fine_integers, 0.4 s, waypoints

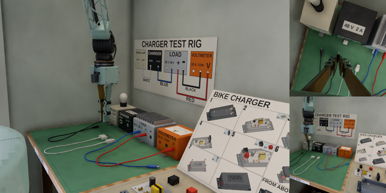R 736 -582 81, 1 -1 -100, -98 -18 -1, 10. Camera -359 -100 398, 83 -53 -18, -54 -84 2
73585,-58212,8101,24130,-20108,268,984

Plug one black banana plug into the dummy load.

58632,-60175,8061,22864,-21550,-37,32
